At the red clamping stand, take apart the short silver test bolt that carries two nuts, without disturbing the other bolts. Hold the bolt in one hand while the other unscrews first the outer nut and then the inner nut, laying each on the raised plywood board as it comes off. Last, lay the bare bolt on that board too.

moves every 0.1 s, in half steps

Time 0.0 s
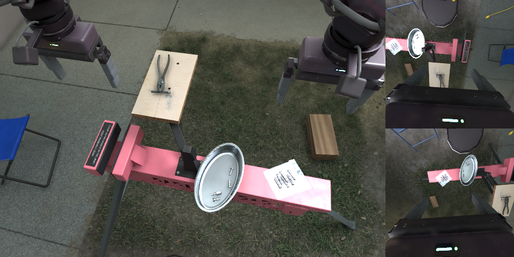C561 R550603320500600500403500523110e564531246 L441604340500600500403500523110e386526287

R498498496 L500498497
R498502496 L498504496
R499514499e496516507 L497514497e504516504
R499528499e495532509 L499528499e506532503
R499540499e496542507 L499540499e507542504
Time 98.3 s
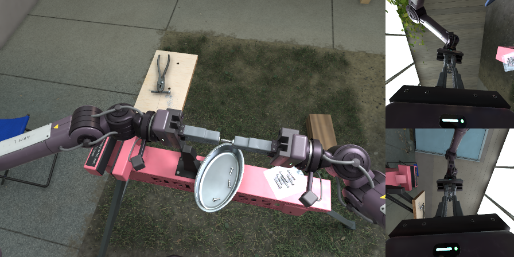C561 R515626313403500523494403478013e579578236 L507626315597500477504599515012e367630303

hold
R497498497 L473504505503500508500
L452510515506500520500
L451522528511500532500e480446498
L460534539517500543500
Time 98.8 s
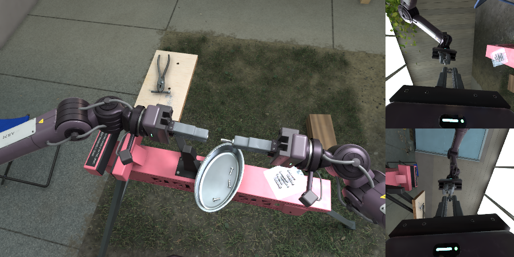C561 R515626313403500523494403478013e579578236 L500629319596515477490598520012e363624301

L466540545518500548500
L467542546518500550500
L466540548518498550500
L463540548518498550500
L463540548517500552500
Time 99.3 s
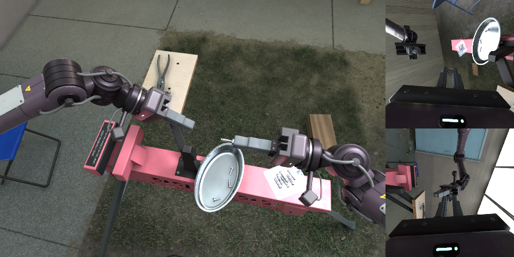C561 R515626313403500523494403478013e579578236 L491641333579560484448578535012e369608306

L462540549515500551500
L460540551517500549500e567432517
L457540551517502552500
L456538552517502552500
L457540551515502551500e591444506
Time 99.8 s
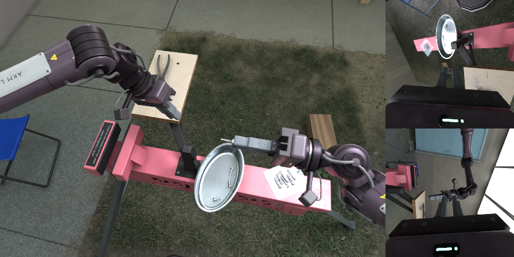C561 R515626313403500523494403478013e579578236 L479652347542591495420540544012e387591310

L460540548514502546500e595444499
L467540546512502542500e595454493
L480542539511502532500e585480498
L494544530509502522500e569504502
L501546523506500514500
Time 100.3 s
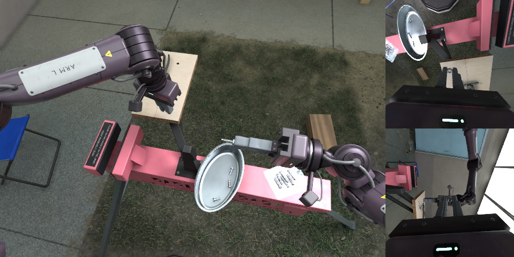C561 R515626313403500523494403478013e579578236 L473663359508600504412505548012e409582309

L505542515503500508500
L502530507
L499518501501500501500
L497512497
L498510496
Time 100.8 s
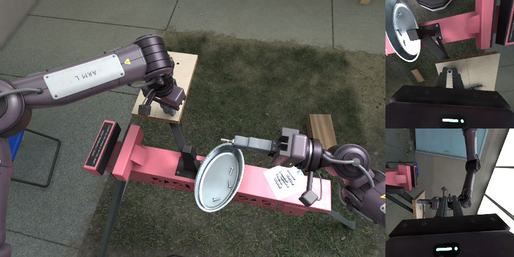C561 R515626313403500523494403478013e579578236 L474670362504600506412500548012e414585310

L498510496
hold
hold
L497508497497500500510
L497508497499500499507
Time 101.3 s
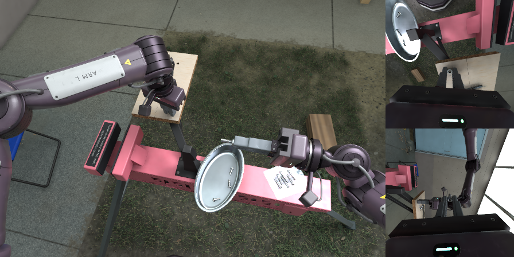C561 R515626313403500523494403478013e579578236 L474670362504600506412500548012e415586310

hold
hold
hold
L494508497
R496498499476500505500 L491496495
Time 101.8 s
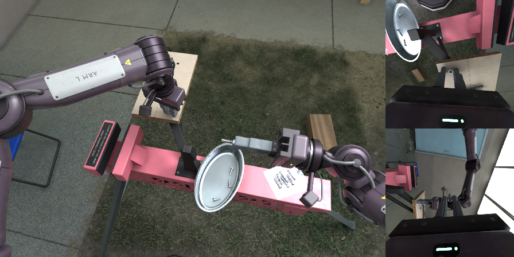C561 R515626313403500523495403478013e579578236 L474670362504600506412501548019e414586311

R496498499433500516500 L488472489
R497498497406500524500 L490448482504514498503
R497498494399500525500 L496436475513536495500
R497498494397500524500 L501444473521556492500e446460479
R498496496395500524500 L504462479527572489500e437468479
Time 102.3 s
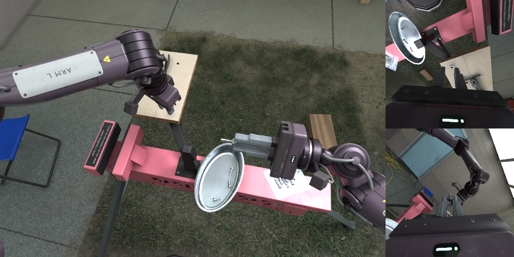C561 R515626313403500523513419557013e584583231 L473659357509599513427498568022e404578307

R497498497395500524500 L507474481528580488500e433482483
R496500499397500524500 L509478481529582486500e433492483
R497500500396500525500 L511476480529582486500e436496483
R499498499395500524500 L511476477529582489500e442502483
R498498496396500523500 L511474474531582488500e444506483
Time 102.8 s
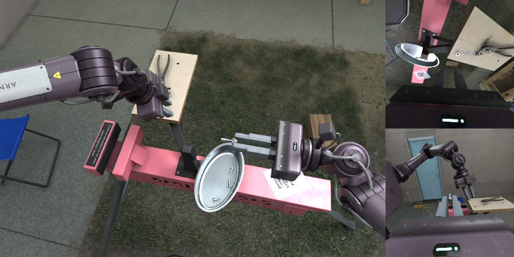C561 R515626313403500523522509597013e587590225 L476652352535591523494478597022e385574301

R498498496397502524500 L511474474529582486500e449510484
R497498497396502525500 L509474473529582486500e457510487
R497498497395500524500 L508476472531582488500e466510490
R499498499396500523500 L508476472531582488500e476508491
R499498499397500524500 L509476470534584488500e484504493
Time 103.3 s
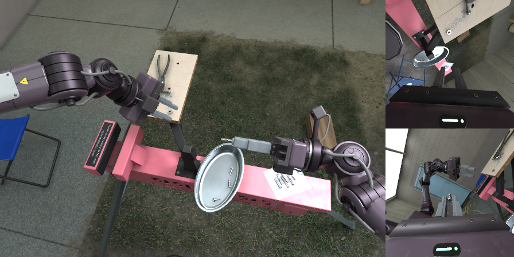C561 R515626313403500523510590543013e590597219 L479646345559580509558450564022e374576297

R498498496396500525500 L510476469542582488500
R498500496395500524500 L512476470555580486500e483512498
R497500497396500523500 L512476470563574483500
R497498497397500524500 L513478471569564480500
R497498497396500525500 L515480473573554478500e469524492
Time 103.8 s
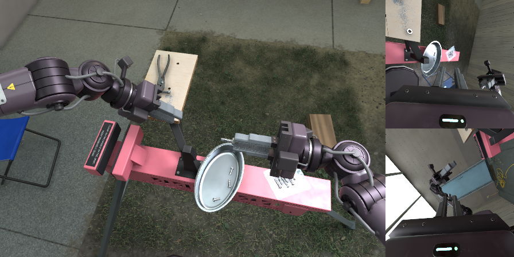C561 R515626313403500523488584447013e591603217 L483639337573569501568429480022e368578294

R498498496395500524500 L516480477574548477500e467530494
R498498496395500524500 L516480477573544475500e470532494
R499498499396500525500e499500504 L516482474573542475500e470540497
R499498499396500525500 L516480474573542475500
R497498497397500524500e500494508 L515480473573544475500
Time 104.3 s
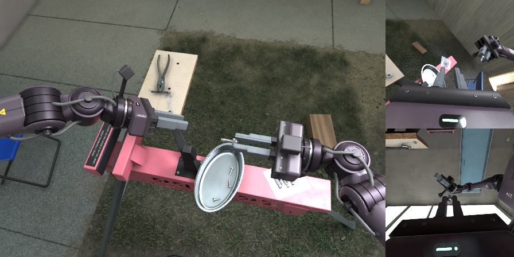C561 R515626313403500523477497403013e591605216 L489634331588546508530457415022e359587292

R497500497396500523500 L516480471574544474500e486540506
R498498496396500525500e499496504 L515480470573542473500
R498498496418500519500 L512482470573544475500
R499498499462500508500 L513482469574544474500
L516482468574542474500
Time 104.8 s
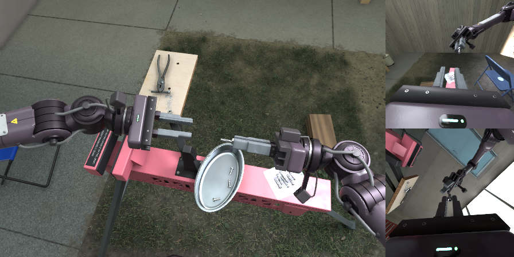C561 R515626313403501523484427434013e591604216 L493629323597522492487523403022e358594295

L518484467576540473500
R498498496 L528486471578532470500
L542490476581520464500e542518537
L546492483573512464500
L541494486557506469500
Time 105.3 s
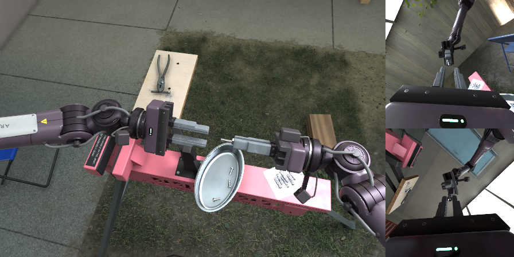C561 R515626313403500523484427434013e591604216 L503626316597505478484585450022e367597303

L525496491536504479500
L508498494517502491500
hold
hold
hold
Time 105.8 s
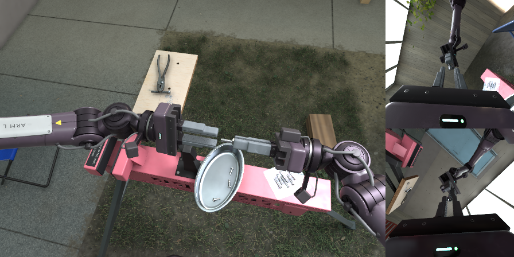C561 R515626313403500523484427434013e591604216 L506626315597500476492593465022e371599305

hold
hold
hold
L511500494
L525500491
L529500489
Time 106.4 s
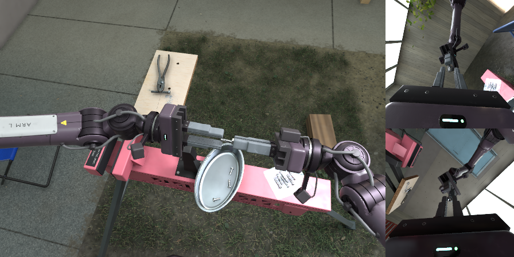C561 R515626313403500523484427434013e591604216 L509626315597500476491593465022e373599307

L528498491
L520498494
L511500494
L504498496
L500498497
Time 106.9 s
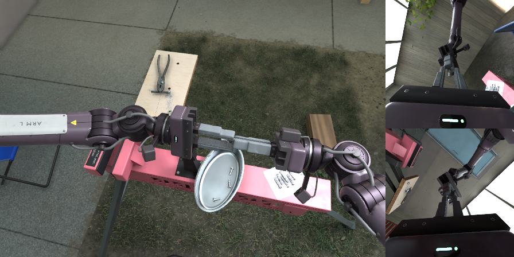C561 R515626313403500523484427434013e591604216 L515626313597500476491593465022e378599309

hold
hold
L497498497500500500478
hold
hold
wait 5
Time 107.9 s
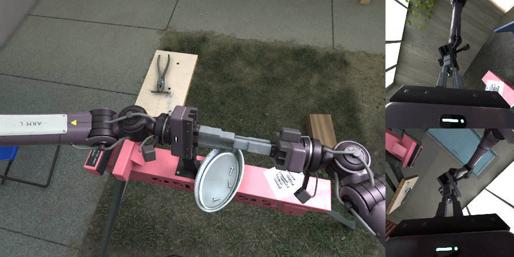C561 R515626313403500523484427434013e591605216 L515626313597500476491593465012e378599309

hold
hold
R497498497500500500510
R497498497500500500505
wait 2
R498498496
R501498496
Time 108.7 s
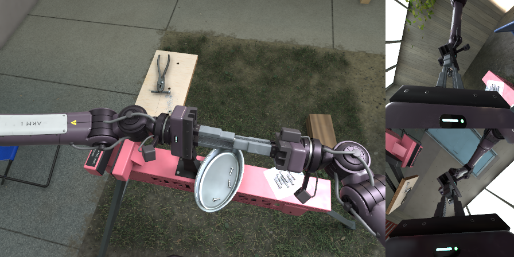C561 R515626313403500523484427434018e591605216 L515626313597500476491593465012e378599309

R501498496
hold
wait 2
R497498497500500500483
hold
hold
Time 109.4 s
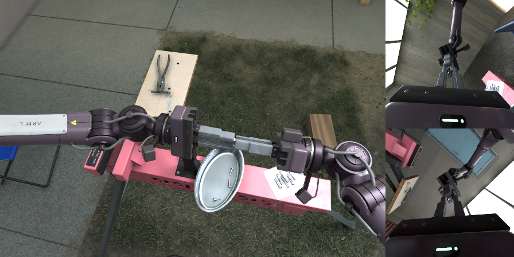C561 R516626313403500523484427434013e591605215 L515626313597500476491593465012e378599309

hold
hold
hold
hold
hold
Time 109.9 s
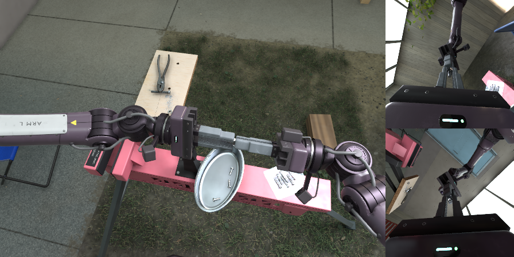C561 R516626313403500523484427434012e591605215 L515626313597500476491593465012e378599309

R498498496549500489500 L500498497452500510500e504510504
R498498496596500478500 L504500496404500522500
R497498497611500473500 L504500496389500527500
R493498499612500472500 L501498496389500527500
R491498497614500473500 L500498497386500527500e496526502
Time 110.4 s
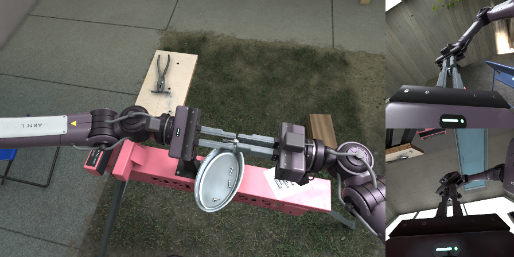C561 R516626313403500523477499403012e591602216 L516626313597500477478539410012e376605309

R491498497614500473500 L501498496386500527500
R494498497612500472500 L501498496388500526500
R493498496612500472500 L501498496388500526500
R491498497614500473500 L500498494388500526500e500526503
R491498497612500474500 L500498494389500527500
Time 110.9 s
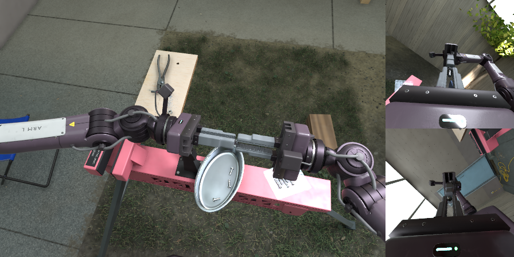C561 R516626313403500523489589456012e589595220 L515626313597500477483434427012e374612309

R493498499612500474500e488470533 L501498496389502527500
R494498497612500472500 L501500496388502526500
R493498499612500472500 L500498494388500526500e503526500
R491498497614500473500 L500498494386500527500
R493498496614500473500 L500498494386502527500
